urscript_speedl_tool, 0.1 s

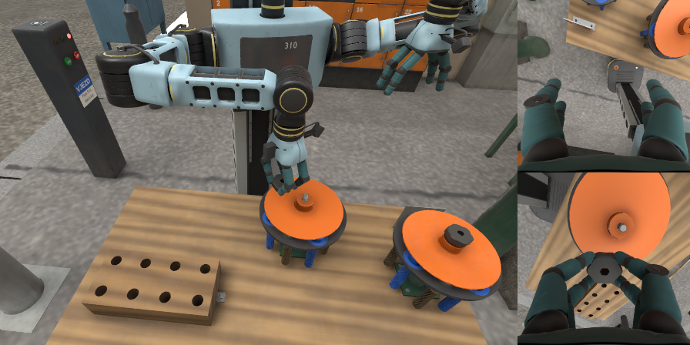R 64 437 427, 0 100 0, 54 0 -84, 23, tips 19 -18 130, 19 21 131, -19 21 131, -19 -19 131. L 361 279 597, 0 100 0, -98 0 -19, 112, tips 19 66 131, 19 -66 131, -19 -66 131, -19 66 131. Base. Camera 1441, 1 69 72, 100 -2 0

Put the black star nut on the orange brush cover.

speedl(in_tool([0.043, 0.108, -0.034, 0.01, -0.03, -1.00]), a=5) # right
rq_move(237) # right
set_thumb([0.000, 0.000, 0.000]) # right
set_index([0.000, 0.000, 0.000]) # right
set_middle([0.000, 0.000, 0.000]) # right
set_ring([0.000, 0.000, 0.000]) # right
speedl(in_tool([0.000, 0.000, 0.000, 0.00, 0.00, 0.00]), a=5) # left
rq_move(0) # left
set_thumb([0.000, 0.000, 0.000]) # left
set_index([0.000, 0.000, 0.000]) # left
set_middle([0.000, 0.000, 0.000]) # left
set_ring([0.000, 0.000, 0.000]) # left
set_base([0.000, 0.000, 0.00])
